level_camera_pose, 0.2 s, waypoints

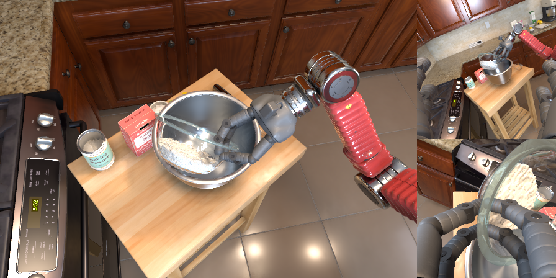R 44 561 295, -76 54 -35, -53 -21 82, 0, tips 18 -8 144, 18 6 146, -18 4 145, -18 -11 147. L 89 313 -285, -8 7 99, 93 37 5, 126, tips 18 74 147, 18 -74 147, -18 -74 147, -18 74 147. Camera 1738, 2 87 50, 100 -2 0
R511640324424554465447479582000t500500500i500500500m500500500r500500500 L522578179492507599593537505126t500500500i500500500m500500500r500500500

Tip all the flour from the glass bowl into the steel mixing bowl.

R511639326420545461451489587000t499522487i500460467m500464471r500546463
